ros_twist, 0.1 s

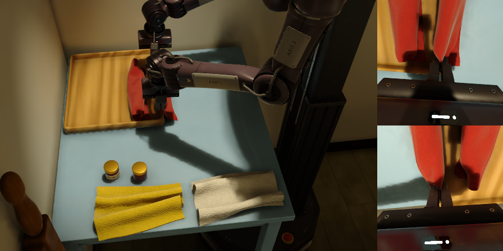R 382 -280 58, 3 -12 -99, 100 0 3, 4. L 381 -49 55, 3 -17 -98, -100 0 -3, 4. Base. Camera 405 901 1039, -8 -65 -75, -99 12 0

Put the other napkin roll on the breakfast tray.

right_twist: {linear: {x: 0.067, y: 0.003, z: 0.000}, angular: {x: 0.00, y: -0.06, z: -0.01}}
right_gripper: {position: 0.005}
left_twist: {linear: {x: 0.074, y: 0.001, z: 0.000}, angular: {x: 0.00, y: 0.00, z: 0.00}}
left_gripper: {position: 0.005}
cmd_vel: {linear: {x: 0.000, y: 0.000}, angular: {z: 0.00}}
